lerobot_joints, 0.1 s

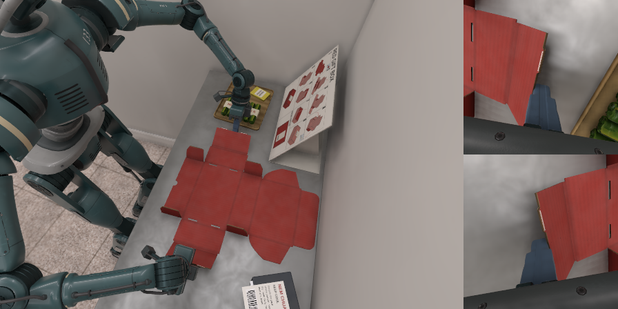R joints 33 47 -44 88 72 -79 25, 454 -261 792, -1 31 -95, 0 95 31, 0. L joints 59 56 -84 88 90 -59 28, 455 263 792, 1 -32 -95, -1 95 -32, 0. Torso joints 420. Base. Camera 595 -441 1658, -12 56 -82, 96 27 5
{"right_j1.pos": 33.0, "right_j2.pos": 47.2, "right_j3.pos": -44.3, "right_j4.pos": 88.3, "right_j5.pos": 72.0, "right_j6.pos": -79.1, "right_j7.pos": 24.7, "right_grip.pos": 0, "left_j1.pos": 58.6, "left_j2.pos": 55.9, "left_j3.pos": -84.1, "left_j4.pos": 88.5, "left_j5.pos": 90.1, "left_j6.pos": -59.3, "left_j7.pos": 27.6, "left_grip.pos": 0, "t1.pos": 420.2, "forward.pos": 0.0, "left.pos": 0.0, "turn_left.pos": 0.0}

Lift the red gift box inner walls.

{"right_j1.pos": 34.5, "right_j2.pos": 46.0, "right_j3.pos": -43.8, "right_j4.pos": 93.1, "right_j5.pos": 73.1, "right_j6.pos": -81.3, "right_j7.pos": 30.0, "right_grip.pos": 0, "left_j1.pos": 60.6, "left_j2.pos": 55.4, "left_j3.pos": -82.9, "left_j4.pos": 93.6, "left_j5.pos": 90.5, "left_j6.pos": -60.9, "left_j7.pos": 32.5, "left_grip.pos": 0, "t1.pos": 419.6, "forward.pos": -0.1, "left.pos": -0.2, "turn_left.pos": 0.0}
